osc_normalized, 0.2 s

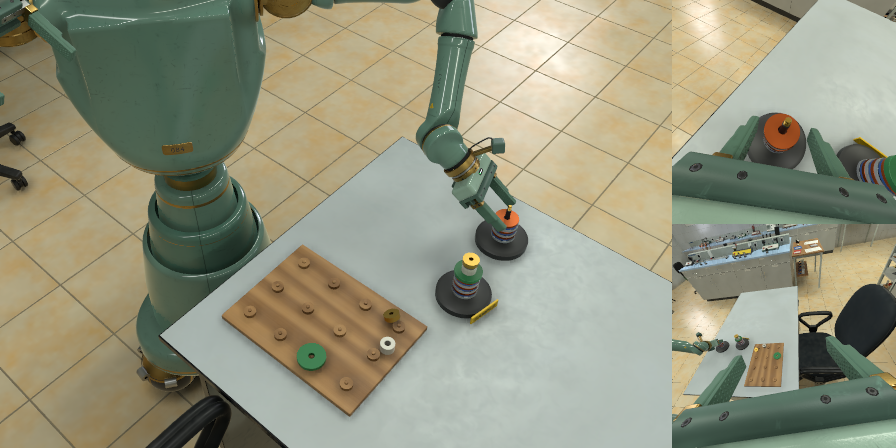R 411 -130 580, 59 65 -48, 75 -66 4, 110. L 342 632 87, 44 61 -66, 82 -57 1, 67. Base. Camera 1210 119 1106, -66 12 -74, 19 98 0

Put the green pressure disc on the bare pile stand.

[0.000, 0.000, 0.000, 0.000, 0.000, 0.000, -1.00, -0.048, -0.180, 0.088, 0.013, -0.002, -0.057, -0.21, 0.000, 0.000, 0.000]
